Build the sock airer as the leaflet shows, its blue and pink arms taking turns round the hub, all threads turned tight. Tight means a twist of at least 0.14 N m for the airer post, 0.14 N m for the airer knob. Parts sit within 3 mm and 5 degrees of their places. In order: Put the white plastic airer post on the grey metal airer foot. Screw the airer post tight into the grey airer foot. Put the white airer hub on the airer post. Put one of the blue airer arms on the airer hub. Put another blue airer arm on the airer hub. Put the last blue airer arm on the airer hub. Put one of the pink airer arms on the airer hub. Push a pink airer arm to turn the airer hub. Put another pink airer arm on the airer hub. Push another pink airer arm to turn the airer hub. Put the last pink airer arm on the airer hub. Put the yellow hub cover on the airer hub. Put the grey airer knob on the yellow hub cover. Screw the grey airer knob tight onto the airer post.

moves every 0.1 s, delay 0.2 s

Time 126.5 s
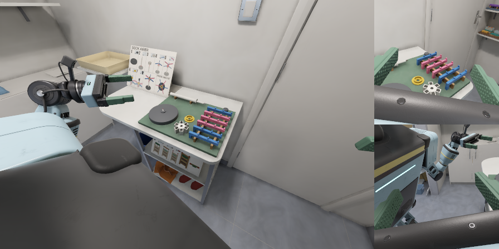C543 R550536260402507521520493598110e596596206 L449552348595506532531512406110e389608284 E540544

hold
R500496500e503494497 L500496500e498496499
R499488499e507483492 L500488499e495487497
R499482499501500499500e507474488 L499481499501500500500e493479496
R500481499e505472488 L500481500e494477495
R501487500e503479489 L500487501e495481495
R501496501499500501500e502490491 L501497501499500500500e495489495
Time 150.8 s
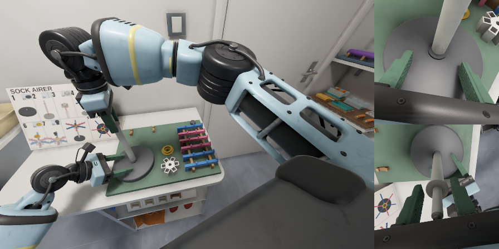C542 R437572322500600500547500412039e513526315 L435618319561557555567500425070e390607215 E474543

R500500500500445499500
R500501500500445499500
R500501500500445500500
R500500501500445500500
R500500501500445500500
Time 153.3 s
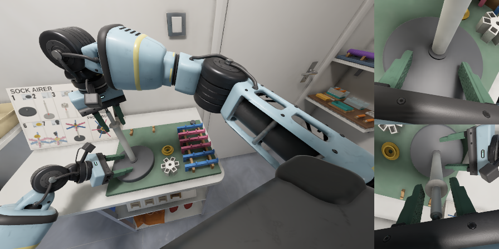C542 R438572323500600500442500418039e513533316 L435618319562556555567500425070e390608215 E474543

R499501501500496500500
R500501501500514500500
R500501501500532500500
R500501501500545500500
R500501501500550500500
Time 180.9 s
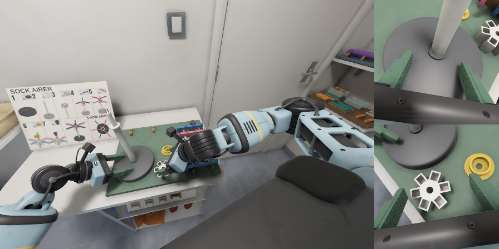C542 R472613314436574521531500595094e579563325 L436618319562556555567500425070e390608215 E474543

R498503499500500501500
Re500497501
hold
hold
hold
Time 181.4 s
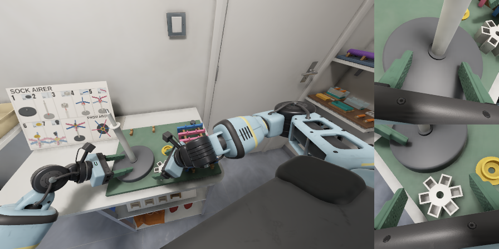C542 R470615312435573521531500595094e578564325 L436618319562556555567500425070e390608215 E474543

hold
R500507500
R500514500
R500518500500500499500
R500518501
R500516501
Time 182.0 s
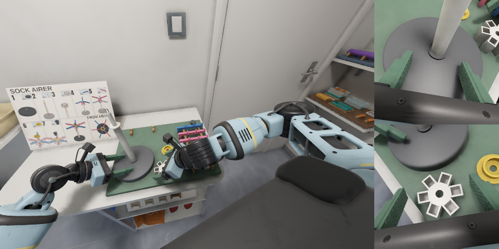C542 R470619312435573521531500595094e577567325 L436618319562556555567500425070e390608215 E474543

R500512500
R500506500
R500502500
hold
R500501500500500500468
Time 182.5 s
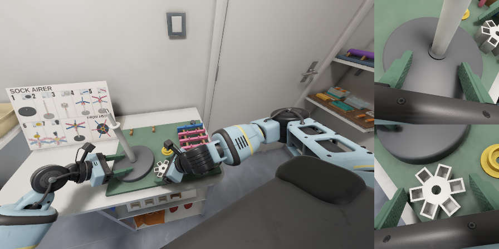C542 R470625312435573521531500595094e577570324 L436618319562556555567500425070e390608215 E474543

hold
hold
hold
hold
hold
hold
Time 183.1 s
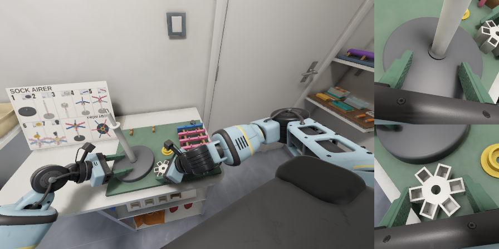C542 R470625312435573521531500595073e577571324 L436618319562556555567500425070e390608215 E474543

hold
R500489501e500490502
R499476500500499500500e500483505
R495463499e496477507
R491455499500498500500e492473508
R486448498500497500500e488468508
R484448497500497500500e484467507
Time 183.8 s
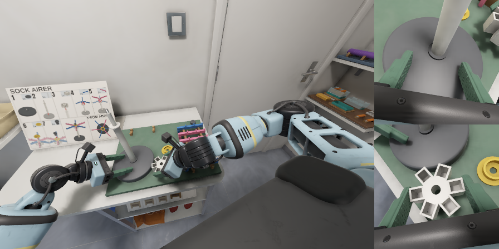C542 R468610312435573520529500596073e576561326 L436618319561556555567500425070e390608215 E474543

R482446497500497500500e483467506
R483447498500497500500e484467504
R483447498500497500500e484467502
R483447497500497500500e483467500
R483447497500497500500
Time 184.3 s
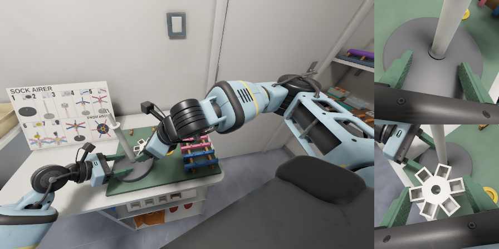C542 R459581311434573516524499597073e567543329 L436618319562556555567500425070e390608215 E474543

R483448497500497500500
R485452498
R487458498500498501500
R490468499500498501500e491482497
R493478500499499500500
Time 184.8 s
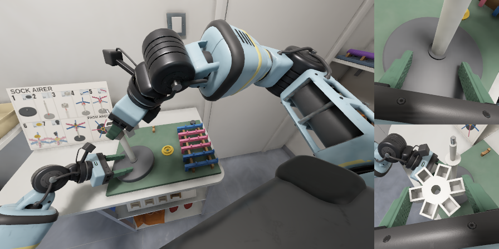C542 R450554309433573513519499598073e558529328 L436618319562556555567500425070e391608215 E474543

R497489500
hold
hold
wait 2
R499501501
hold
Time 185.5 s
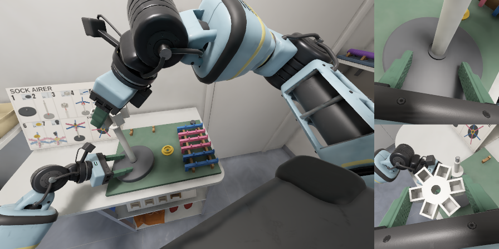C542 R449548309433573512518500598073e556525327 L436618319562556555567500425070e390608215 E474543

hold
R500501500
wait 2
R492501509
R484501517501500500500
R478502523501500499500
R476502526
R480502522
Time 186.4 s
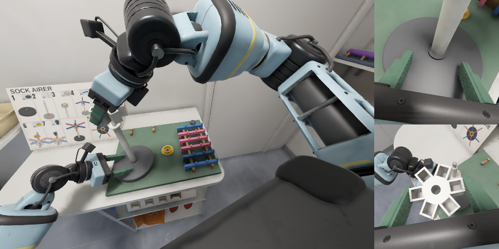C542 R444549313433574513518499598073e551526327 L436618319561556555567500425070e390608215 E474543

R486501516501500500500
R493500508
hold
R500500501
hold
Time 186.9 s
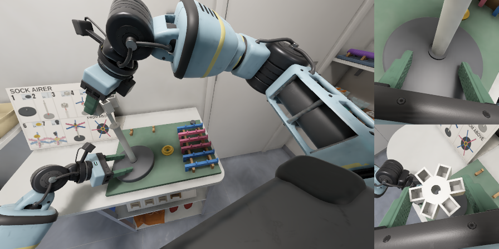C542 R436549322434574513518498598073e546527327 L436618319562556555567500425070e390608215 E474543

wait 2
R500501500
R500502500499500500500
R500504501
R499505501
R499505500
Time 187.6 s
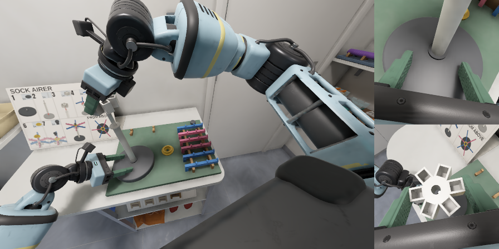C542 R436550322434574513518499598073e546528327 L436618319562556555567500425070e390608215 E474543

R500506500
R500506500
R500506501
R500506501
R500506501
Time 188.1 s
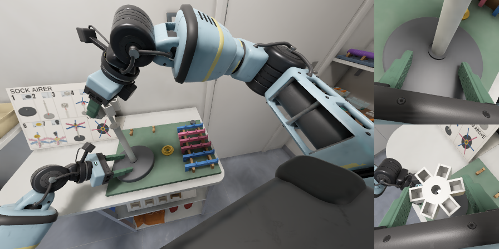C542 R436553322434574513518499598073e547529327 L436618319562556555567500425070e390608215 E474543

R499505500
R499506500
R500507500
R500508499e501500500
R500506499
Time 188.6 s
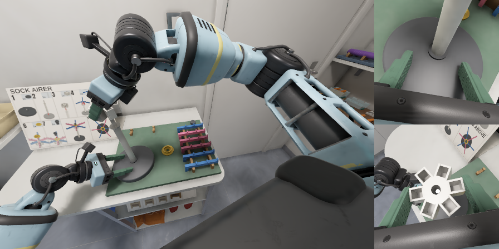C542 R436556322434574513518499598073e547531328 L436618319562556555567500425070e390608215 E474543

R501506499
R501507499
R500506499
R500506499
R500506499
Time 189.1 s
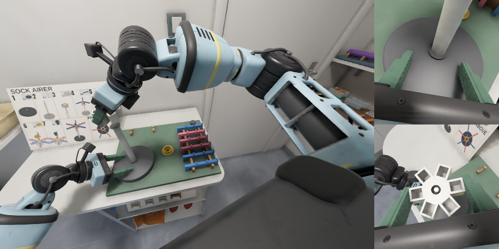C542 R436559322434574513518499598073e547532328 L436618319562556555567500425070e391608215 E474543

R501506499
R501506499
R501506499
R500506499
R500506499
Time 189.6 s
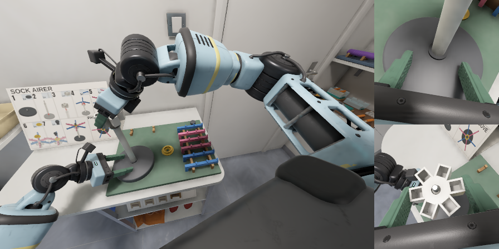C542 R436562322434574513518499598073e548534328 L435618319562556555567500425070e391608215 E474543

R501506499
R501507499
R500507499
R500506499
R501504499
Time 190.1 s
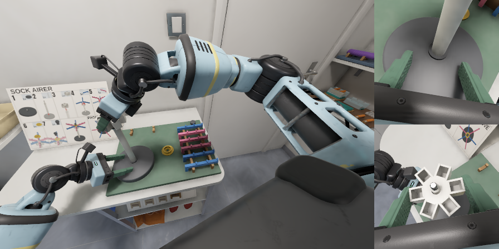C542 R436565322434574513518499598073e548536328 L435618319562556555567500425070e391608215 E474543

R501504499
R501505499
R500504499
R500500500500500500500 L500500500500500500500
R500500500500500499500
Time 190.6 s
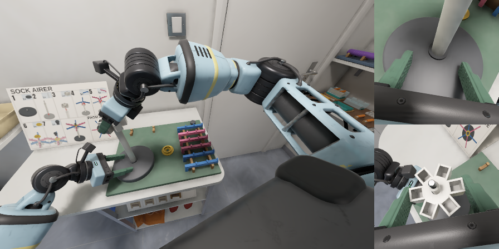C542 R436567322433573513518499598073e548537329 L435618319562556555567500425070e390608215 E474543

hold
hold
hold
hold
R501500499499500500521
hold
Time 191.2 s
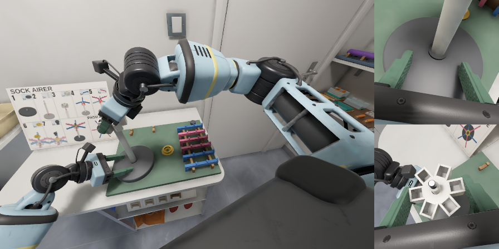C542 R436567322434574513518499598073e548536328 L436618319562556555567500425070e391608215 E474543

hold
hold
R501499500
R506493499
R514486497500499500460
R525485496500499500460
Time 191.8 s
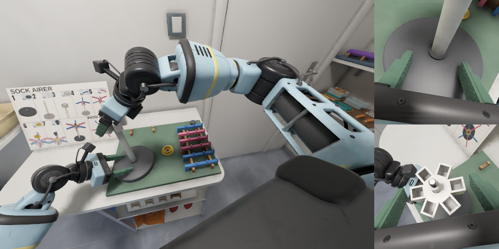C542 R437566322434574512518500598094e549536329 L436618319562556555567500425070e391608215 E474543

R534490496500499500460
R539506497500498501460
R540523497500496501469
R540531498500495502500e548521496
R540532498500495502500e549520492
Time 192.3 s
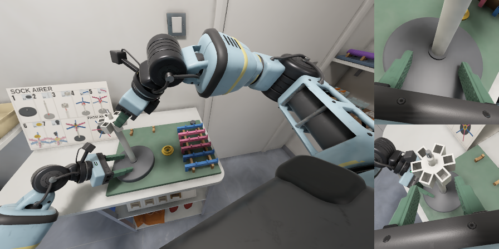C542 R453564320433573511515500599039e567538329 L435618319562556555567500425070e391608215 E474543

R540533497499494502500e549521488
R540533497499493503500e549521483
R540534497500493503500e548519479
R539533497500492503500
R539534497499492503500
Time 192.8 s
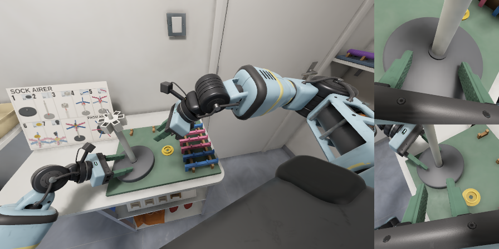C542 R477584318428569502503500600030e594550321 L435618319562556555567500425070e390608215 E474543

R540534497499492503500
R540534496500491503500
R538532495500491503500
R534531496500492503500
R528528496500493503500
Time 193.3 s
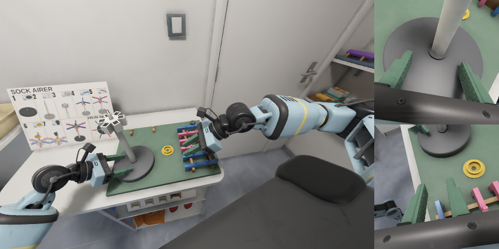C542 R497600316424565491489501599030e615555305 L435618319562556555567500425070e391608215 E474543

R517523498500495502500
R508517499500496501500
R502510500
hold
hold
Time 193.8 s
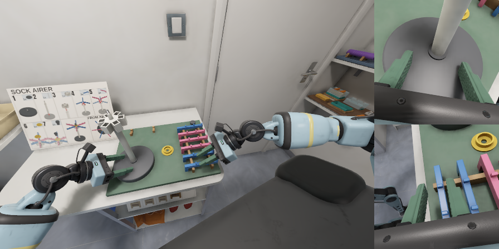C542 R507613315423561483480501598030e620557300 L435618319562556555567500425070e391608215 E474543

hold
hold
hold
R500499499
hold
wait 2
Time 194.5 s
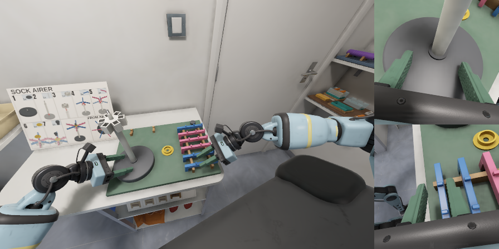C542 R507613315423562483479501598030e620557300 L435618319562556555567500425070e391608215 E474543

R499506502
R499513504501499500500
R499518503
R499518501
R500516500
R500512500
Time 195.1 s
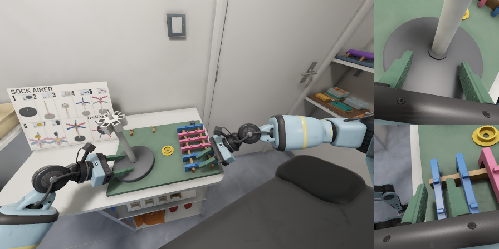C542 R507618316423562483478500598030e618560302 L435618319562556555567500425070e391608215 E474543

R500506500
hold
hold
R500500500500500500470
hold
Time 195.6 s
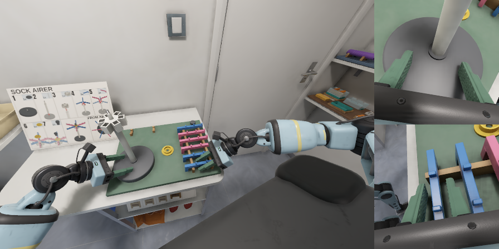C542 R507622316423562483479500598030e617561302 L435618319562556555567500425070e391608215 E474543

hold
hold
hold
hold
R500490499
R500478499
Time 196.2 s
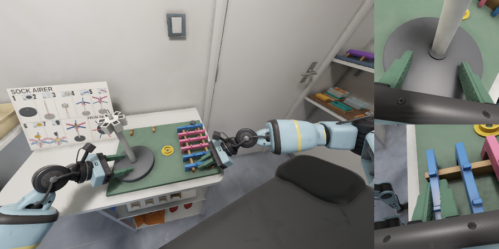C542 R507622316423562483479500598011e617561302 L435618319562556555567500425070e391608215 E474543

R497468500
R492460500500499500500
R487455501e496488507
R483453502500498500500e493487511
R479453503
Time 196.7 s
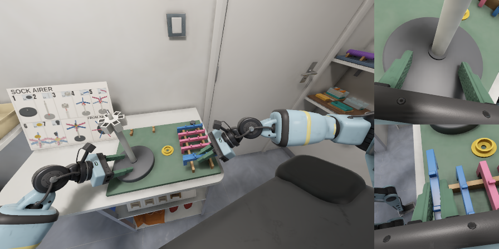C542 R504604316423562483478500598011e618555303 L435618319562556555567500425070e391608215 E474543

R476454504500498501500
R473457505
R471458506500498500500
R469460508500498500500
R467461508500498501500
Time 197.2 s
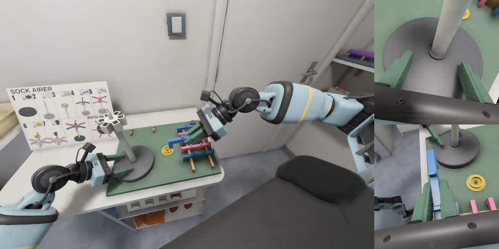C542 R490579318424562480474500597011e607550313 L435618319562556555567500425070e390608215 E474543

R465463509500498501500e465486521
R464465510500498500500e461483520
R462468510500498500500e458484518
R461471511500498500500e458487515
R463476511e461487511
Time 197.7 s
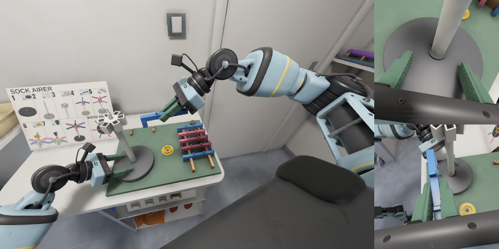C542 R471560323425562476470500595011e587542324 L436618319562556555567500425070e391608215 E474543

R468485509500499501500
R478497506500499501500
R489507504
R497507502
hold
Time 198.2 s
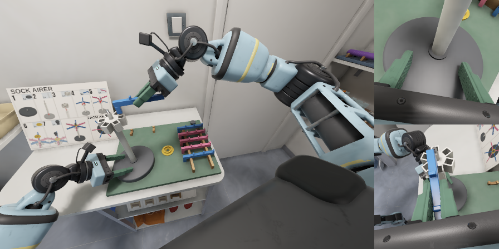C542 R457554328425561474468500595011e571540328 L436618319562556555567500425070e391608215 E474543

R500500500
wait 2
R499501501
R499502501500499499500
R498504501
R498504501
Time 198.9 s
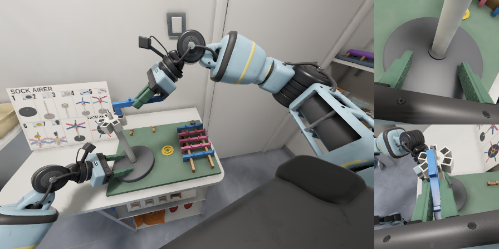C542 R456555328425561474468500595011e570540328 L435618319562556555567500425070e391608215 E474543

R499505501
R500505500
R500505500
R500506500
R500506500
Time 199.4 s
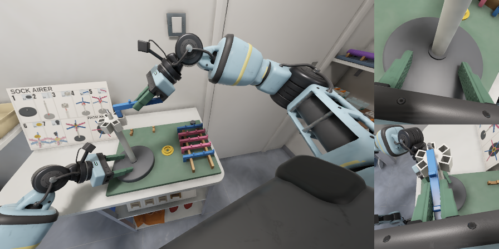C542 R456558328426562474467500594011e570542329 L435618319562556555567500425070e391608215 E474543

R500506500
R500505500
R500505500
R500505500
R500506500
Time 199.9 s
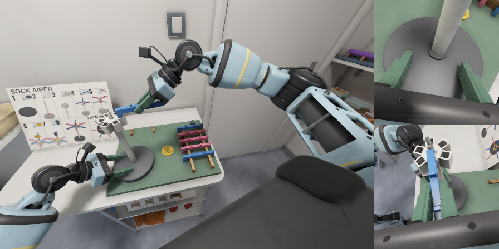C542 R456561328426562474467500594011e570543329 L435618319562556555567500425070e391608215 E474543

R500505500
R500504500
R500503500
R500502500
hold
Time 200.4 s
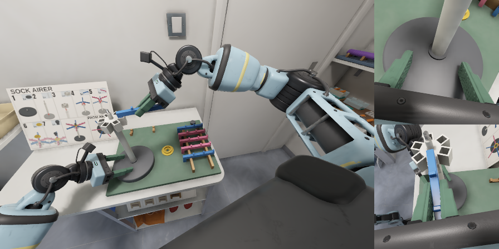C542 R456564328426562474467500594011e571544329 L435618319562556555567500425070e391608215 E474543

R500501500
R500501500500499499500
hold
hold
R500501500500500500515
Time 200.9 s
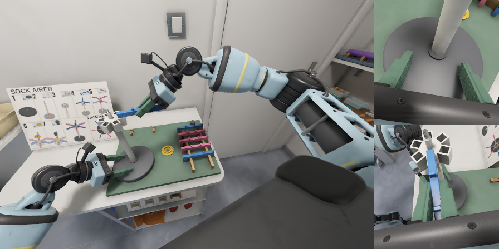C542 R456564328426562473466500594011e571545329 L435618319562556555567500425070e391608215 E474543

hold
hold
hold
R499499501500500500540
R499499507500498500540
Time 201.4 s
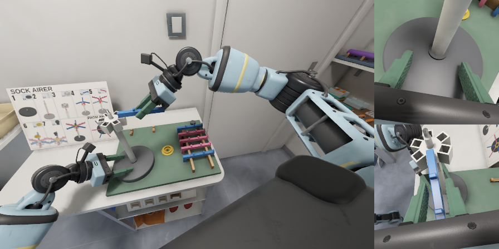C542 R456564328426562473466500594026e571545329 L435618319562556555567500425070e391608215 E474543

R498500513500496500532
R495501517500495499500
R493501519500494499500
R491500519500494500500
R489500519500494500500
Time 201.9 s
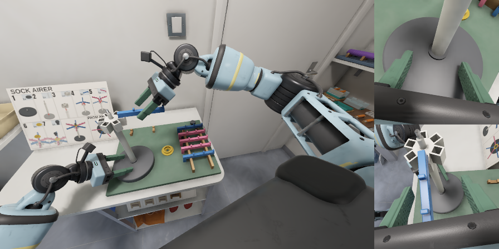C542 R454564334428562469461501592072e564546329 L435618319562556555567500425070e390608215 E474543

R487500517500494500500
R485500515500495500500
R483500514500495500500
R482500512500494500500
R482500510500494500500
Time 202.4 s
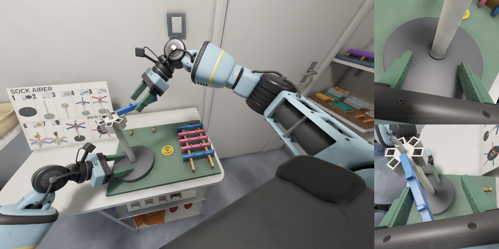C542 R447564344432562461451501587072e549546329 L435618319562556555567500425070e391608215 E474543

R483500507500495500500
R486500505500497500500
R490500503500498500500
R495500501
hold
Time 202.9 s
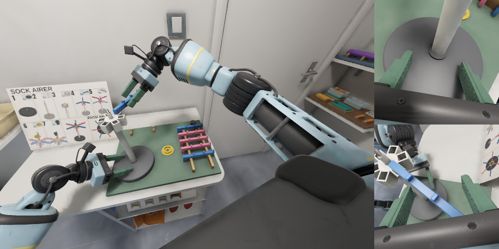C542 R439564348436562454443501582072e532544326 L436618319562556555567500425070e391608215 E474543

hold
R502490502
R505480502500500500460
R513474500500502500460
R522477499501504500466
